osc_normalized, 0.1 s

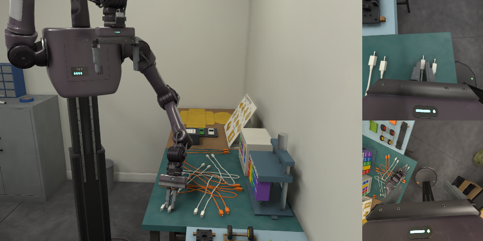R 442 36 591, 0 0 -100, 0 -100 0, 110. L 408 232 21, 37 -32 -87, -64 -77 1, 11. Base. Camera 1366 -211 706, -85 44 -29, 45 89 0

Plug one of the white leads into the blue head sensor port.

[0.002, -0.001, -0.001, 0.000, 0.000, 0.000, -1.00, -0.007, 0.018, 0.073, -0.004, 0.002, 0.028, 1.00, 0.000, 0.000, 0.000]
